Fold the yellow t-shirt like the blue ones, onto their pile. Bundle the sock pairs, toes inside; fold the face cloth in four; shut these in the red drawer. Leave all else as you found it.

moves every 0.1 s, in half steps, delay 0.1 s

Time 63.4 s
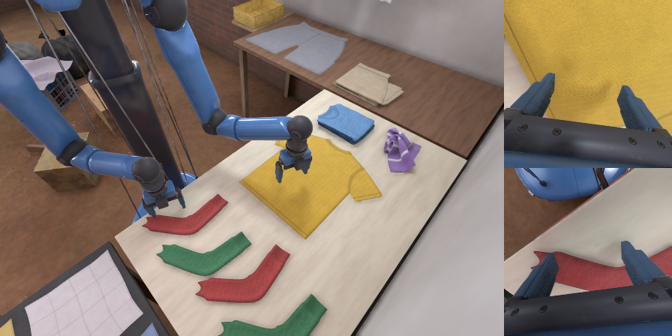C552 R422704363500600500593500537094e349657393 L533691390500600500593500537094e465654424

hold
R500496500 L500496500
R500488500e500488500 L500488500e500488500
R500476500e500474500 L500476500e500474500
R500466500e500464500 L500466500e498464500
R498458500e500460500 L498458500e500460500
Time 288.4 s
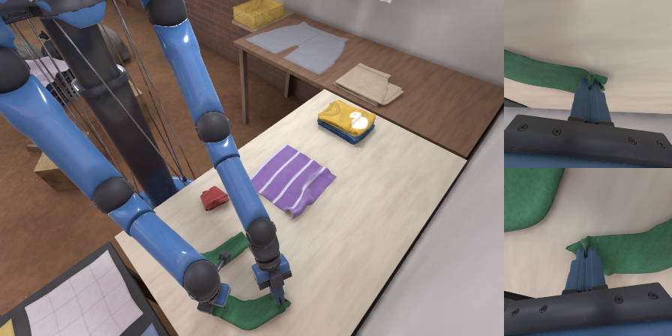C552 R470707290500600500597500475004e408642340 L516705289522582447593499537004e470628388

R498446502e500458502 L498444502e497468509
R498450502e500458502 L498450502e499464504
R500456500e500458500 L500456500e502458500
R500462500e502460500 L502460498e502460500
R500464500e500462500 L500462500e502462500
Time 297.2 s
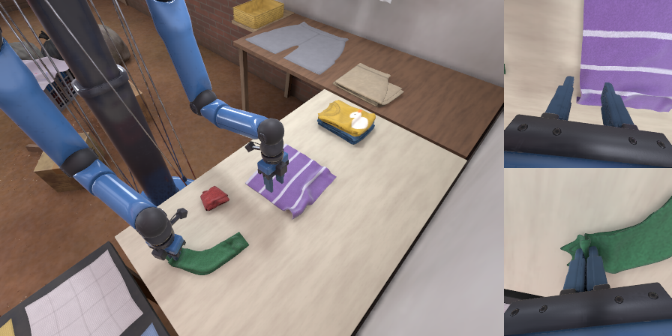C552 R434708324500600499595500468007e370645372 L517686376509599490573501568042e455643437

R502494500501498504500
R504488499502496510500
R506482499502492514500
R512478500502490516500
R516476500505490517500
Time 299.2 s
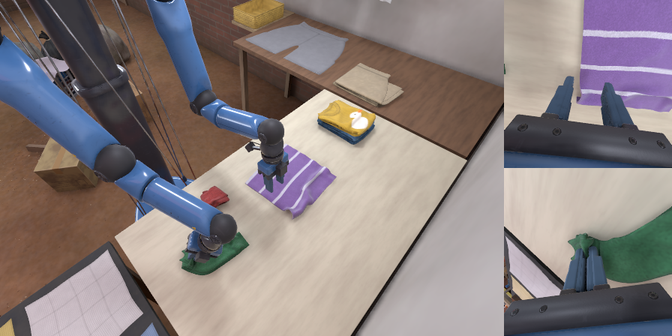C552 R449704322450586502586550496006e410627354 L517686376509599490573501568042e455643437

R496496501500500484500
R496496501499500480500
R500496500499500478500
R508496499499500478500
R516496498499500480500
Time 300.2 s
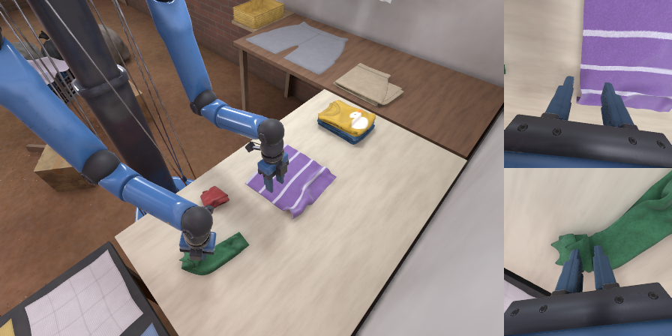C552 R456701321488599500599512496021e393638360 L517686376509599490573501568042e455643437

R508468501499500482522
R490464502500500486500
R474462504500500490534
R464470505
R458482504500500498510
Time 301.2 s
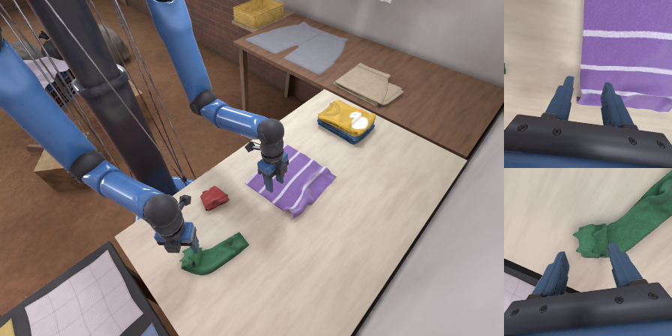C552 R446690322500600500600500496061e380643366 L517686376509599490573501568042e455643437

hold
hold
R498502500 L503498508
R496504501499500496497 L507498517502500502500
R494508499499500492500 L513498530505500505500
R492514499500500490500 L521496543507500507500
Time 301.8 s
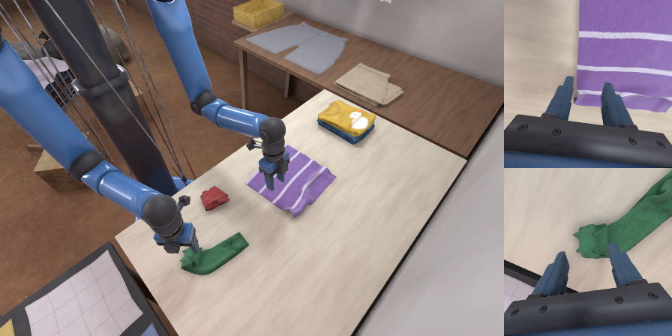C552 R446691322502600499600498496061e379643367 L518686378508599491573501568042e456643437

R492520499500500488500 L527494555509500507500
R492522499500500486500 L530494562509500509500
R496524499498500486495 L532496564509500509500
R498528500498500490500 L534498564507500505500
R498530500 L534500562505500503500
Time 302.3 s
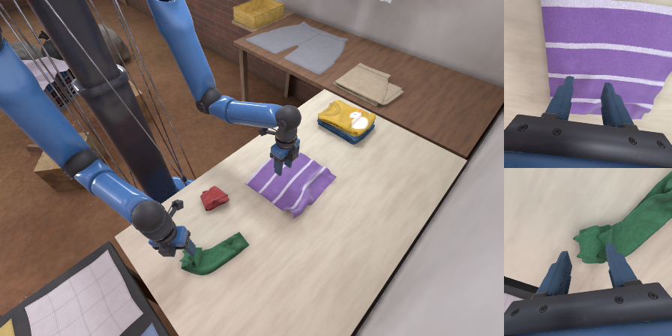C552 R444697322514599499599486496053e372645370 L526685394501600498573501568042e460642438

R498532500 L533500558
R500532500 L530500552
R500528500 L527500546
R500520500 L519500531
R500512500 L511498519
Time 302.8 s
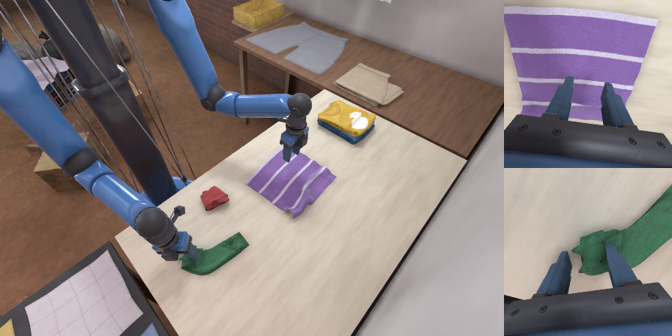C552 R444706322515599499599485496053e371645371 L535685409499600499573501568042e464642442

hold
R498504500500500502500 L500500502
hold
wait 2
R502502500500500500493
R504502501500500498487
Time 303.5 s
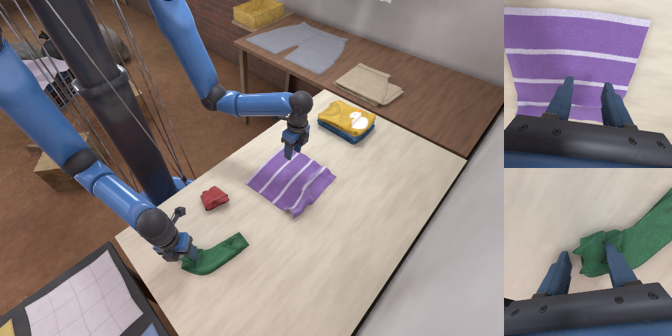C552 R444707322515599499599485496053e372645371 L536685411500600500573500568042e464642442

R506502501499500496500
R506502499501500496480
R506502499501500494500
R506502501499500492486
R506502501499500492500
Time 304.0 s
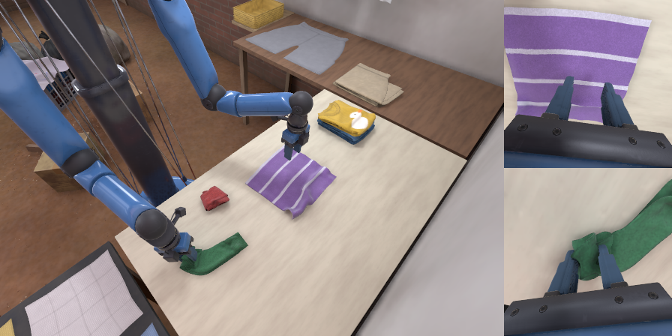C552 R446707322520598499598480496027e371645371 L536685411500600500573500568042e464642442

R506502501501500492492
R506502501500500488500
R504502499500500488500
R504500499
R502500500500500498500
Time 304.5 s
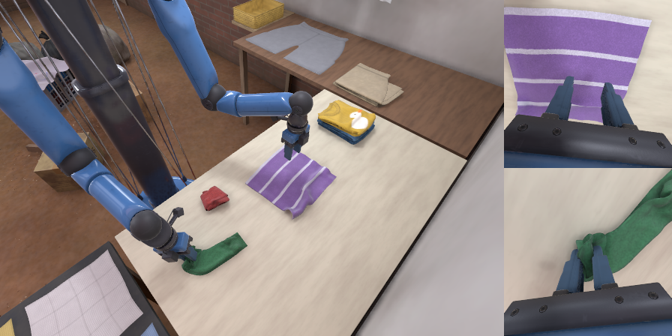C552 R448707322529596498596471496018e368646373 L535685411500600500573500568042e464642442

hold
R500502500500500500491
R500502500500500500491
R500500500500500500491
hold
R500502500500500500495
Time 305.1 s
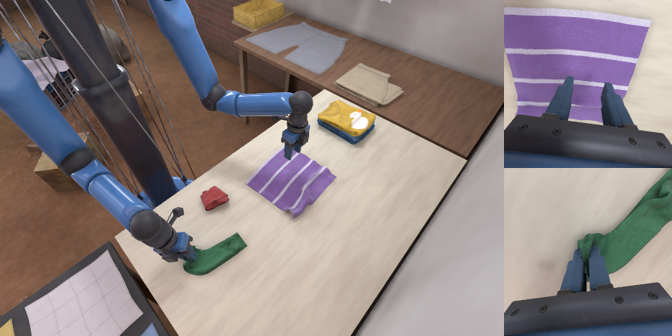C552 R448707322530595498595470496011e368646373 L536685411500600500573500568042e464642442

R500502500500500500495
R498502502500500500495
hold
hold
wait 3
R500500500501498504500
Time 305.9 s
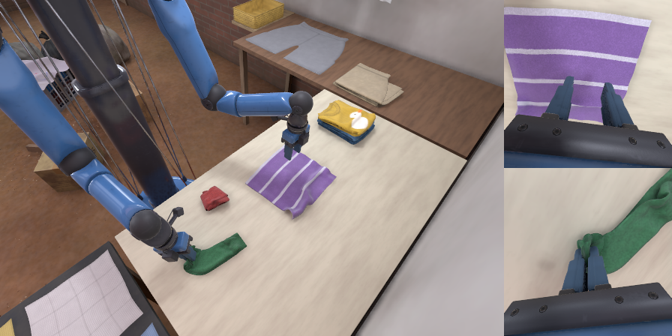C552 R448707322530595498595470496009e368646373 L536685411500600500573500568042e464642442

R500498500499496508500
R500494502498494512500
R504488501496490515500
R508484501495486519500
R510480502493486521500
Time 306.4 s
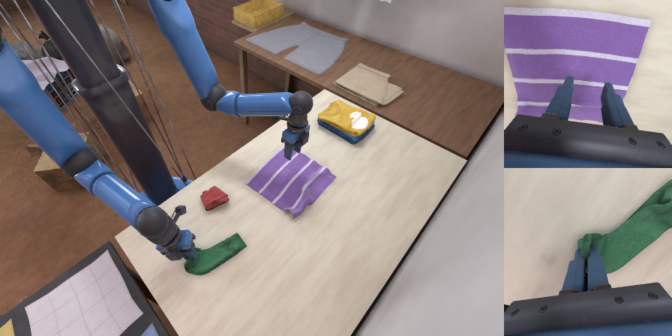C552 R448705322520598497598480503008e371645371 L536685411500600500573500568042e464642442

R515480504493486523500
R519480503493486523500
R521482503493484523500
R521484505493484523500
R525486504493486523500
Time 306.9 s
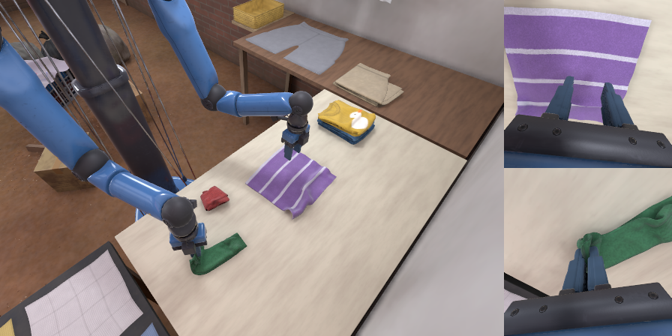C552 R453700323499600492598503518008e383643366 L536685411500600500573500568042e464642442

R527488504493486523500
R525492504493484523500
R525494504493484523500
R525498506493486523500
R523500507493486523500
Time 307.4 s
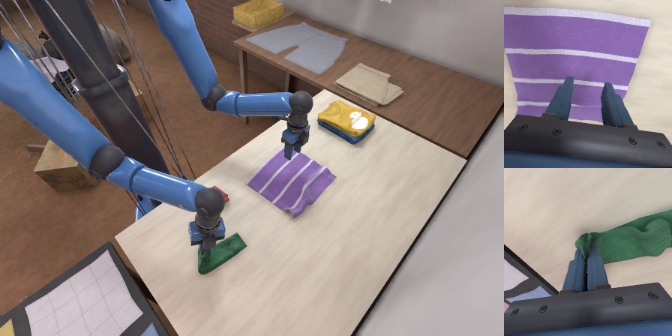C552 R460697324478596484592526531008e398637363 L536685411500600500573500568042e464642442

R521502503495484523500
R519504503495484523500
R515508504493484523500
R512512502493486521500
R508512501493488519500
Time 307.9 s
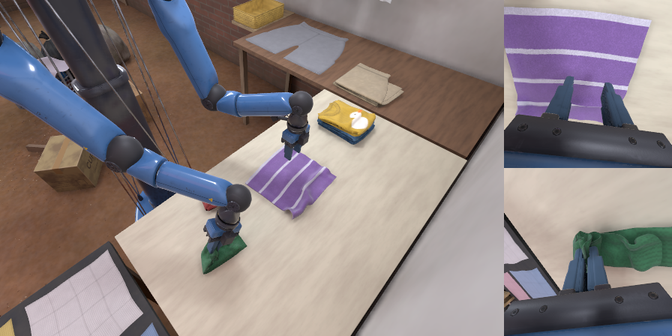C552 R466699325460588475578547541008e414627362 L536685411500600500573500568042e464642442

R506510501495488517500
R502508502498490512500
R500504500499494506500
hold
hold
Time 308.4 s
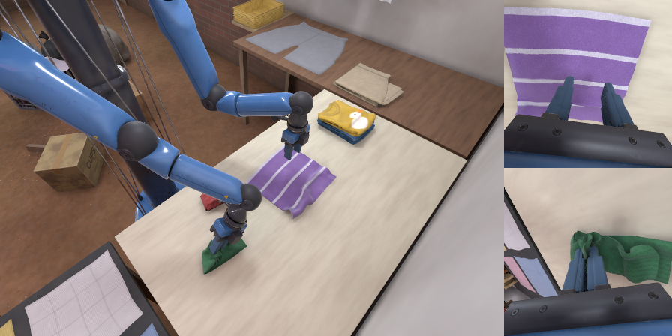C552 R467701325452582468568558545008e427615362 L536685411500600500573500568042e464642442

R503500504e522476497
R505500505500500500514e528468496
R507496503502500498500e496504501
R502496502503500495500e464546505
R496494499505500493500e450556506
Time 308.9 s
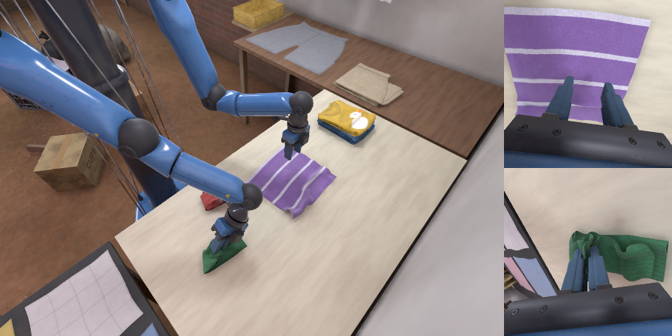C552 R468701326453583469569556545017e429612361 L536685411499600500573501568042e464641442

R493494497506500489500
R496494499508500489500
R498496500508500489500
R509496505508500487500
R516496512512500484500
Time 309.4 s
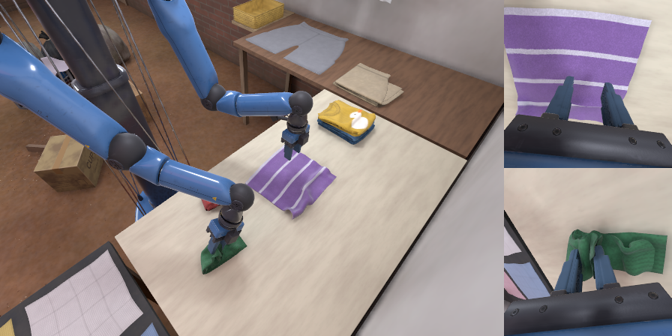C552 R468700326464590476575544550022e415626363 L536685411500600500573500568042e464642442

R520494513513500482500
R520494513513500480500
R521490515513500480500
R521486515513500480503
R516476510511500482500
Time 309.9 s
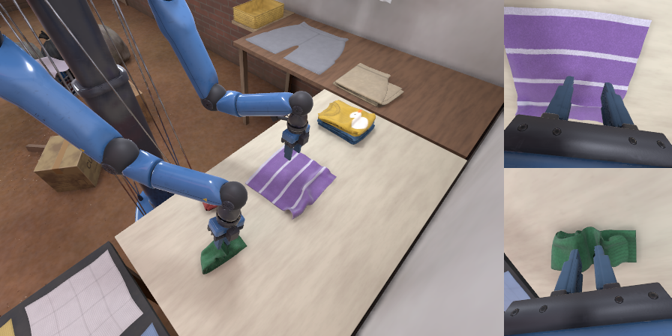C552 R473698330480597486581524554022e410629363 L536685411500600500573500568042e464642442

R507470505510500486513
R496470499510500486500
R484472490508500489518
R475478484507500491500
R469486481507500491508
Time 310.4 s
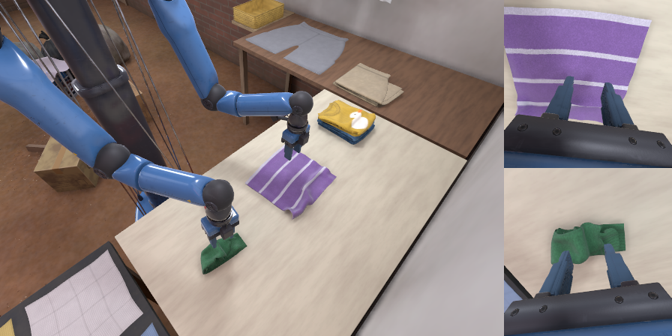C552 R473690329493600495583508555048e403634362 L536685411499600500573501568042e464642442

R468494479507500491500
R471500480505500493504
R476506486
R484506488
R491504495500500500500
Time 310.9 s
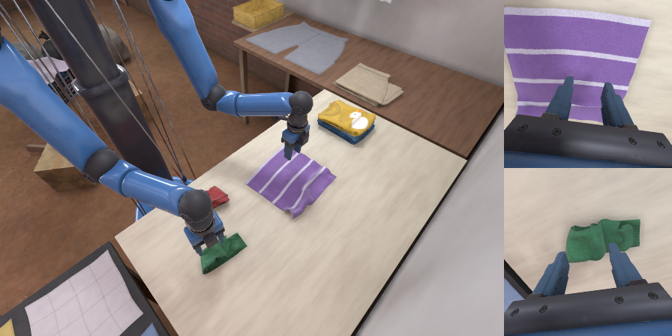C552 R465689324499600499583501555060e395637361 L536685411500600500573500568042e464642442

R498500498
hold
hold
R498502498502502498500
R493506495501504496500
R486510490503506493500
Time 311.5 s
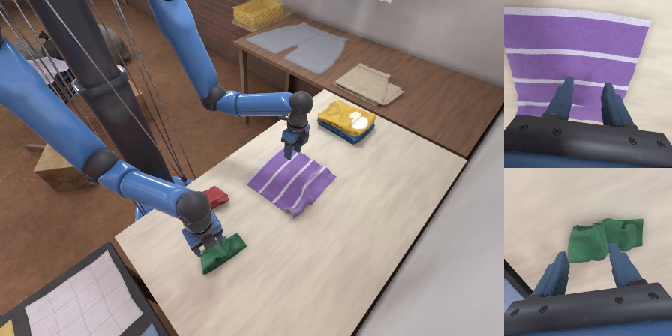C552 R464690324500600500584500555060e394638361 L536685411500600500573500568042e464642442

R484514486505508493500
R482520487507512491500
R484524488506512489497
R488528490504512489500
R495530495504510489500
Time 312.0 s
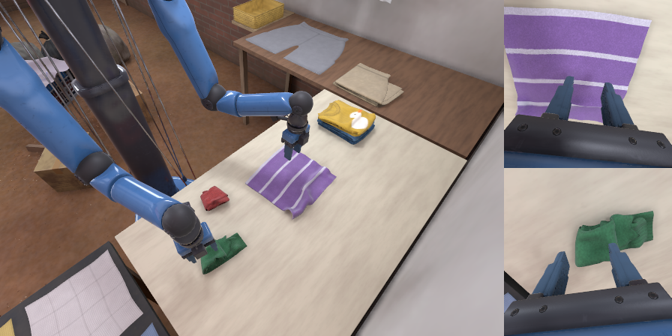C552 R460695320508600504588491547060e388640361 L536685411500600500573500568042e464642442

R498530498
R498532500502502498500
R500530500502500498500
R500526500
R500520500500500498500
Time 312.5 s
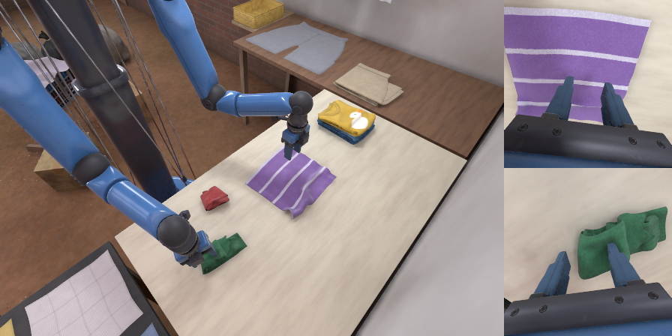C552 R459704320514599507589485543057e386641361 L536685411500600500573500568042e464642442

R500512500500500498494
R502504502502500498500
R505502503501500496487
R507500503501500494500
R507500505503500493487
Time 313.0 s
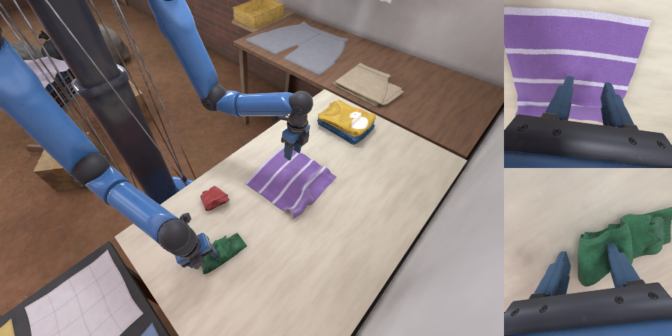C552 R460707320516598507589482542050e385641361 L536685411500600500573500568042e464642442

R509498505503500493500
R507500503503500493490
R507500503505500491490
R507500503505500491495
R507500503506500489500
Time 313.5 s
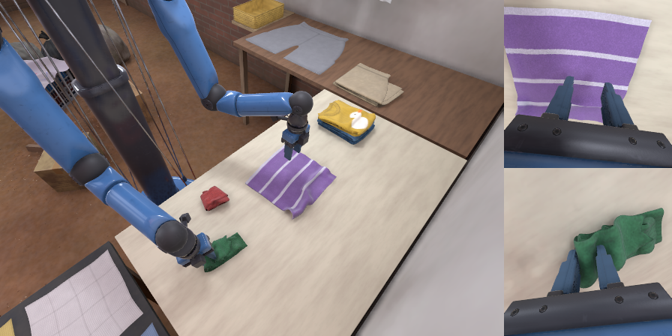C552 R462707321523597511587474542027e384641362 L536685411500600500573500568042e464642442

R507500503506500487500
R505500503505500491500
hold
hold
R500500500500500500490
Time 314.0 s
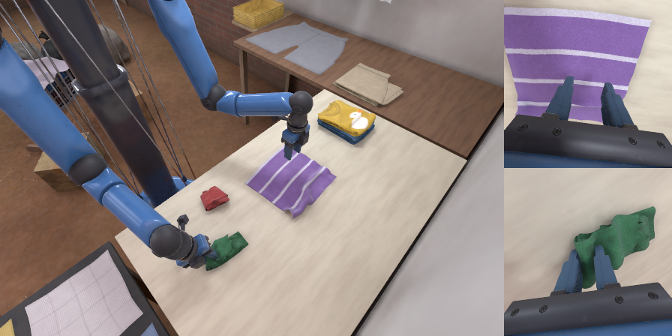C552 R463707321531594515585466541022e383642362 L536685411500600500573500568042e464642442

R500500500500500500490
R498500500500500500490
hold
R500500500500500500491
R500500500500500500494
R500500500500500500495
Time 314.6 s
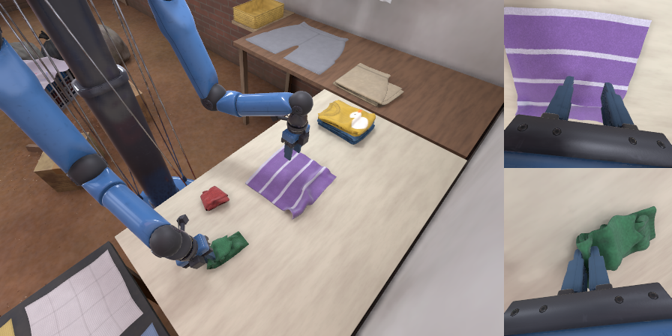C552 R463707321531594515585466541009e383642362 L536685411500600500573500568042e464642442

hold
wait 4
R500498500498500502500
R500494502497498505500
R502488502493498509500
R504484501490496516500
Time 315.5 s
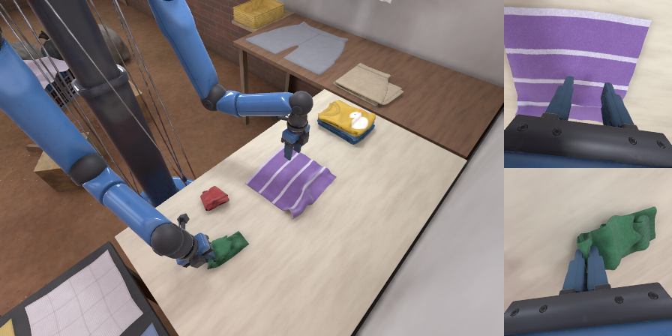C552 R463706322528595513585469542008e383642362 L536685411500600500573500568042e464642442

R507482505489494518500
R509480507487494520500
R511478508487496522500
R514478512487496522500
R514480514487494522500
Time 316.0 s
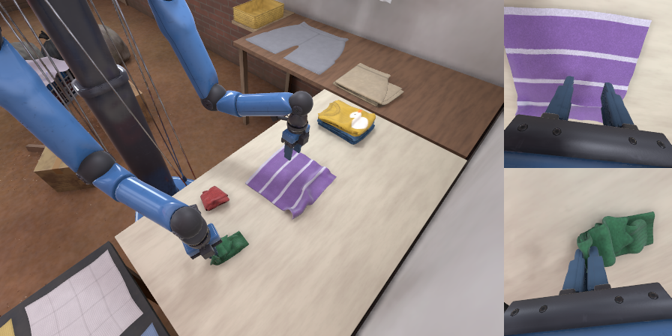C552 R466700323510599503587490548008e390639361 L536685411500600500573500568042e464642442

R516482514487494522500
R518486513487494522500
R518488513487494522500
R518492513487494520500
R516498514485494521500
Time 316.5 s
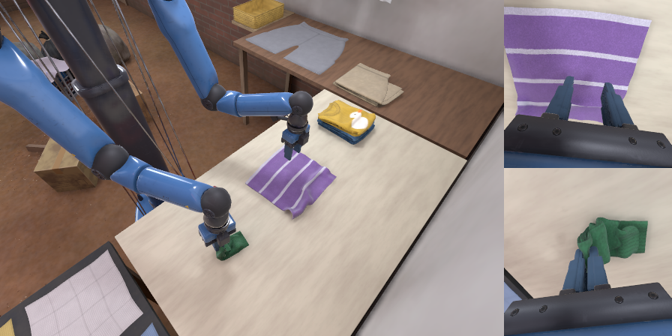C552 R471696327489599490584515553008e402634362 L536685411500600500573500568042e464642442

R516502512485494523500
R516502512487494522500
R512506510487496520500
R509510507487494520500
R507512505489494520500
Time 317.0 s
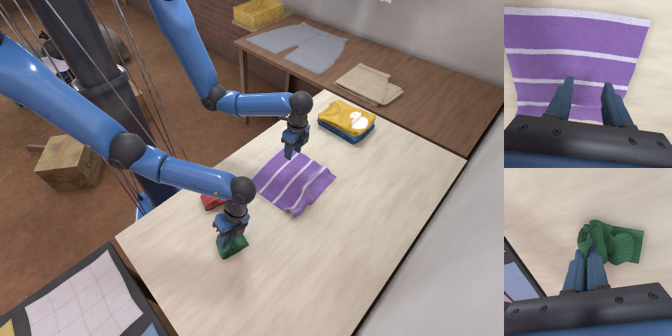C552 R475698330470592476575538553008e416626364 L536685411500600500573500568042e464642442

R505510503490496516500
R502508502494498511500
R500506500495498507500
hold
R498500502
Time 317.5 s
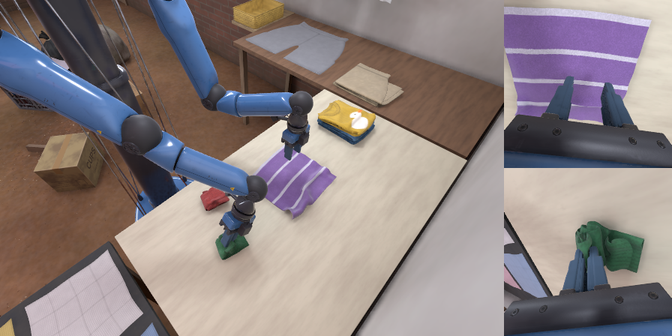C552 R475700330460586469568551552007e430611364 L536685411500600500573500568042e464642442

hold
hold
hold
hold
R505498503502500500500
R511496506504500497500
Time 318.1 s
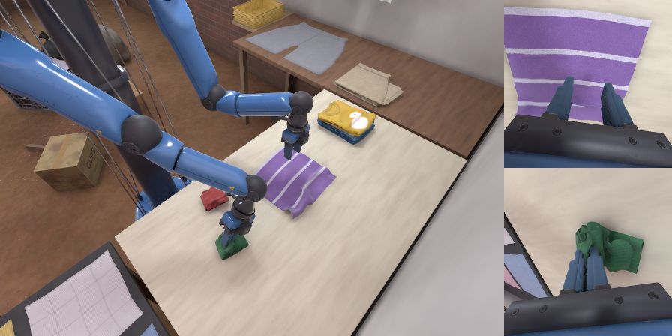C552 R475700331460586469569550552007e431611364 L536685411500600500573500568042e464642442

R513496508501500496500
R509498509501500496517
R505498505504500497500
R500498502504500497500
R498496498503500495500
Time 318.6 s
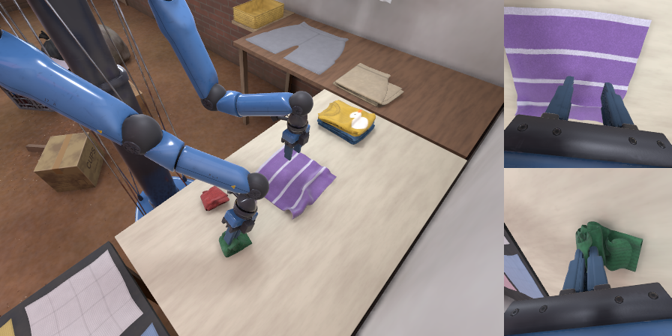C552 R478700332463588472570547554013e429613364 L536685411500600500573501568042e464642442

R496496499505500493500
R498496498505500493500
R500498500505500493500
R507496505508500489500
R512494510510500486500
